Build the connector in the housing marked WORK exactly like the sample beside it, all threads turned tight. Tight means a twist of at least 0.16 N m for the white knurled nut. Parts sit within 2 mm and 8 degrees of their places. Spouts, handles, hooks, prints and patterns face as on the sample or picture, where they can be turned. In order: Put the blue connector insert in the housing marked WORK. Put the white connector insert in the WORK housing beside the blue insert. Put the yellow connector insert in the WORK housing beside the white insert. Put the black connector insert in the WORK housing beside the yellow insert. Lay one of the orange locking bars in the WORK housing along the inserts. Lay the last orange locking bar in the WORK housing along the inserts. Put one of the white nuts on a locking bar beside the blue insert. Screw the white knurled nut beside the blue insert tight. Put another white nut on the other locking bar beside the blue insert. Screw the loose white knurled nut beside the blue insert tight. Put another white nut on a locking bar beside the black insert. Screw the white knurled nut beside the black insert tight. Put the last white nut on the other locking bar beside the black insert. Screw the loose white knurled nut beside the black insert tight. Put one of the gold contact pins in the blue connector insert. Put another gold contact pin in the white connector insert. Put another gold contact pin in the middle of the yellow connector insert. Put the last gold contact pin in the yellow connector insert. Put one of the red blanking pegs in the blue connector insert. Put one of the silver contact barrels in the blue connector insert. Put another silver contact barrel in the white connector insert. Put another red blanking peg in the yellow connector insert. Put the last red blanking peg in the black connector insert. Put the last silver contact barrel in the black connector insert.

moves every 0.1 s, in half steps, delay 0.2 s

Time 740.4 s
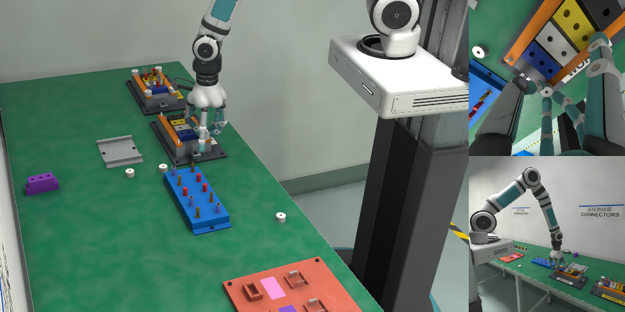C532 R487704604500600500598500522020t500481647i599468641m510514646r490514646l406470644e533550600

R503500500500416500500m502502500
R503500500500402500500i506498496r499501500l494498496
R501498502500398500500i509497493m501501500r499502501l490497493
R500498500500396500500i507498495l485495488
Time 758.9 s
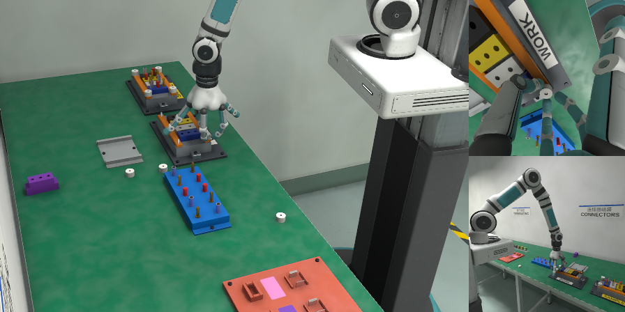C532 R488705604500600500546500411028t500478646i612463629m513518646r487518647l393465635e532551600

R501498502500514500500r503496500
R501500502501524502500t500505500m497496500r503495500
R501500502501542502500t500500499m497496500r503496500
R503498500498562501500t500501500m500499500r501498499
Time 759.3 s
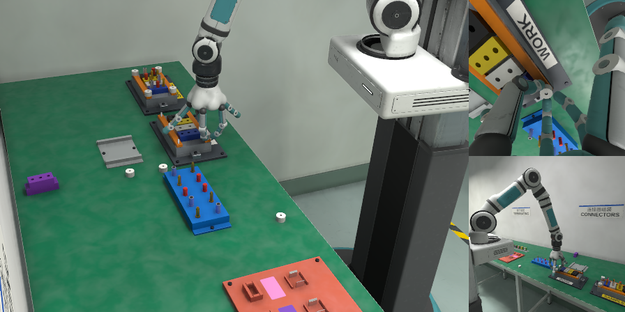C532 R487705604500600500541500409021t500481647i612463629m511515647r489515647l392465633e532551600

R503498500498582501500t500512493i499501501m494492494r506489493l497499497
R501500502500598500500t500524485i496502504m488486488r510481486l500500499
R501500502500604500500t500528480i493503506m484482484r513475482l503501503
R501498502500604500500t500525483m484485486r509476484l505501504
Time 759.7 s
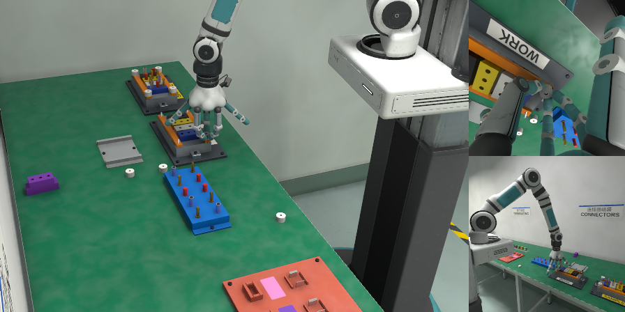C532 R488705604500600500497500400018t500483647i612463630m511512646r492515647l392465633e532551600

R503496500500604500500t500520487i494502505m485489489r503479488l505501504
R500496500500604500500t500522485i494502505m482489488r502474486l504501503
R498496501498590501500t501525482i494502504m479488486r503471483l503501502
R500496503498572501500t501527480i495501504m478487484r503469481
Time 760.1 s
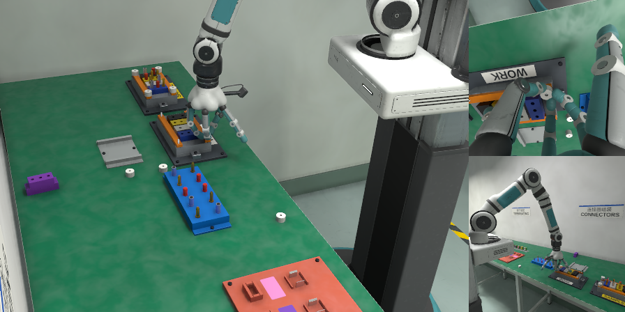C532 R488705604500600500427500432015t500486645i605466636m513508645r498517645l397466637e532551600

R500496503500546500500t501527479l501501501
Rt502526480i496501502m478490485r500467481
Rt502525481i498501501m479492487
R498494507498502501500t502525481i498501501m479493488r499467481
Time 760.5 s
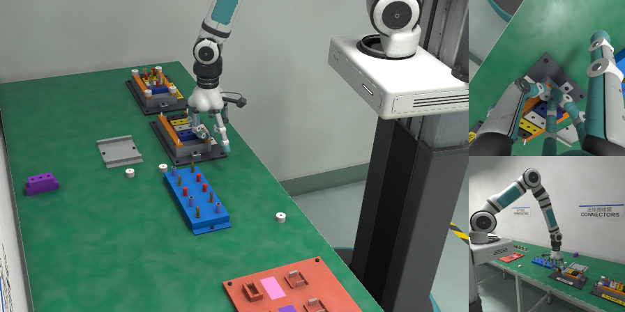C532 R488706603500600500402500479013t500487644i600467640m512505643r500517645l402468641e532551600

Rt502525481i497501502r498466481
Rt503525481i496501502m479494488r498465480
Rt502523483m483492489r500468481
R498494507501488502500t501511494i501500500m493496496r503486493
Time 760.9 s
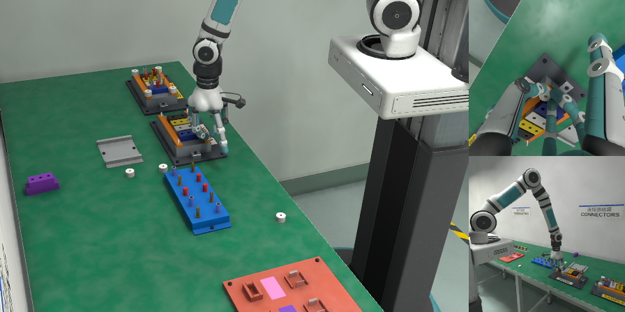C532 R488706603500600500402500481012t500487644i596469642m511506643r500517645l400468640e532551600

R498494507501470502500t500499500i503499498m501500500r500500501
R498494507500460500500m500501500r499500500
R499496506500458500500t500500499r499500499
R498496504498462501500t500501499m498500499r499500499
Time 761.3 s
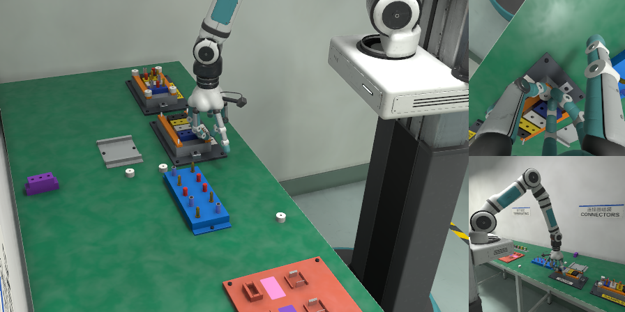C532 R488705603500600500404500471015t500485645i596469643m513506644r500518645l400468640e532551600

R500494503498470501500t500500499m499501499r498501500
R500488503501482502500t500498499m500502499r498502500
R500484503m499501498
R499478498500496500500t500499499m499501498
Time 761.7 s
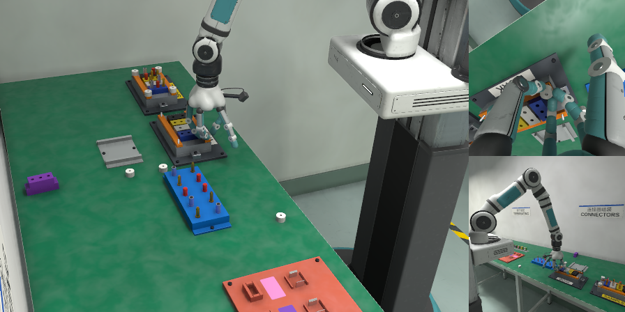C532 R488705604500600500416500447020t500483645i596469642m515509645r499519645l400468640e532551600

R492470493499492498500t500499501i508498495m500504501r495500501l494498496
R475472484500480500500t500498502i511496492m500506503r493498501l491497493
R455484471500466500500t500497502i512496491m500506503r492498501l493498495
R436494459500452500500i509497492m499505502r494498501
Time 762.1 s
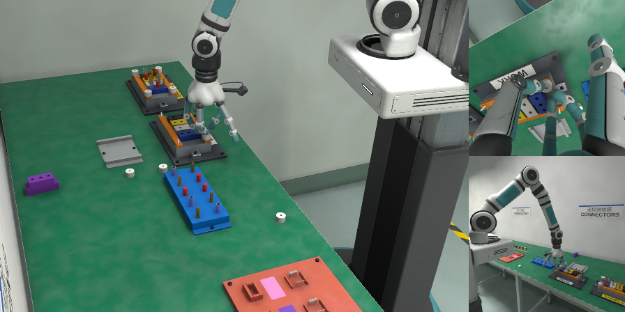C532 R486700603500600500419500442022t500482644i598468641m514510643r496521645l400468640e535548599

R417498448500440500500t500498501i507498495l496498496
R408498442500434500500l495498495
R405498439500430500500m500501500r499500500l494498495
R407502441498430501500i501500499
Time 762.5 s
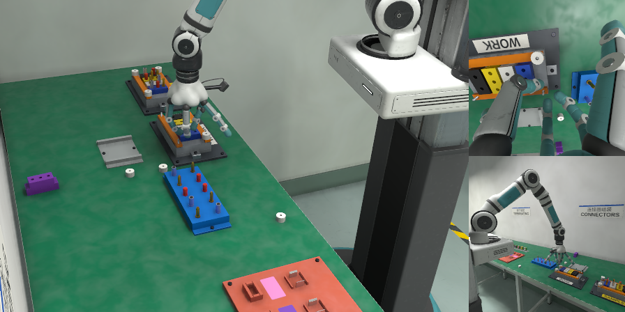C532 R472698594500600500444500417027t500479646i610464631m513517646r488518647l393466635e531552594

R409506444498434501500
R419518451498442501500
R433532458500450503500
R451542469500462503500
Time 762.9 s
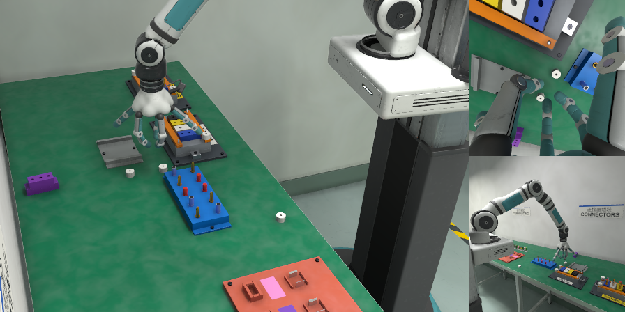C532 R451699581501600500493500400028t500478647i612464629m513517646r487518647l387464629e523564587

R467542480498474501500
R481534489498486501500
R492526496500494503500
R499516498
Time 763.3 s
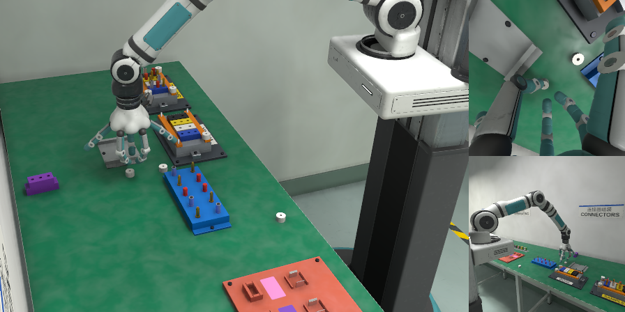C532 R440708573501600500523500403028t500478647i613464629m513517646r487518647l387463629e516578583

hold
R501500502
R502500503
hold
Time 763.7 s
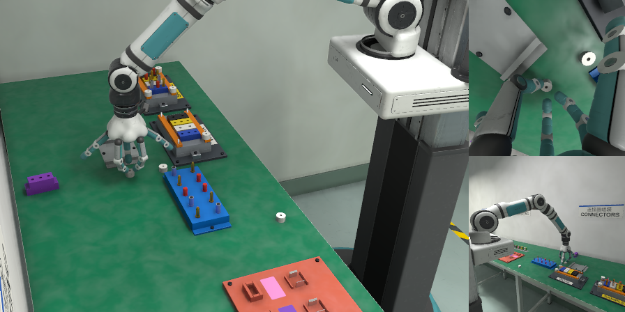C532 R438712572500600500526500403028t500478647i613464629m513517646r487518647l387463629e515582583

hold
hold
R501502502t500498500m501502500r498502500
R502508503
R502516503t500498500
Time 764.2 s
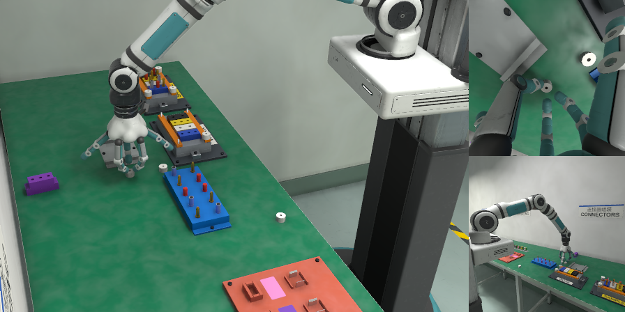C532 R438712573500600500526500403028t500478647i613464629m513517646r487518647l387463629e515582583

R501520502m501501500
R503516500
R503508500
hold
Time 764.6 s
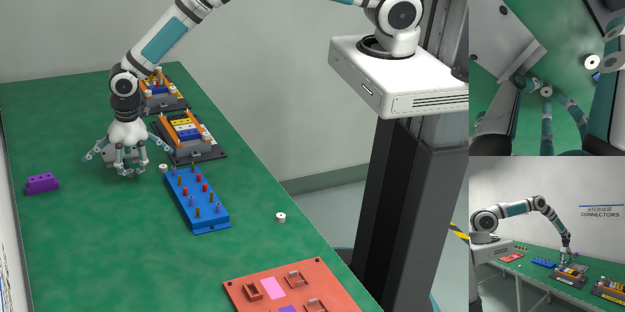C532 R438716573500600500526500403032t500476647i613464629m514519646r486520647l387463629e514585583

hold
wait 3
Rt500504500m498498500r502497500
R501498502t500508500m496495500r504494500
Rt500506500m494492500r506492500
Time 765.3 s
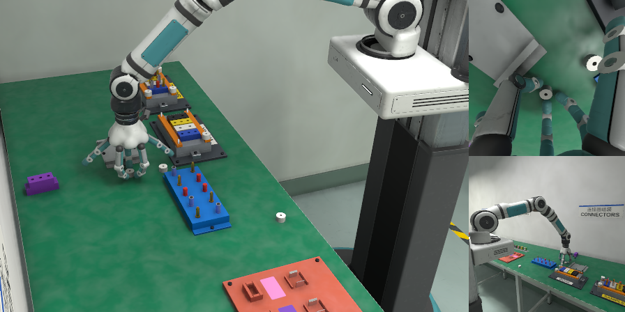C532 R439717573500600500526500403033t500476647i613464629m514519646r485520647l387463629e514585583

Rt500506500m497496500r503495500
Rm497496500
Rt500504498m499499499r502497498
Rt500509494i497501503m496495496r505493495l503501503
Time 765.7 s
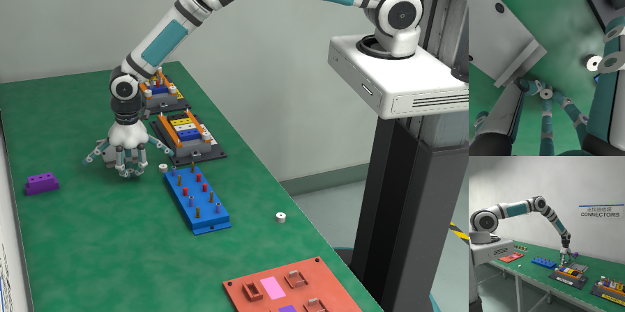C532 R438717573500600500526500403020t500482647i613464629m510514647r489515648l387463629e514585583

Rt500513492i494502505m494491494r508489493l506502505
R501496502m493491494l506502505
R501490502i494502505r507489493l506502505
R505474504500498500500i494502505l506502505
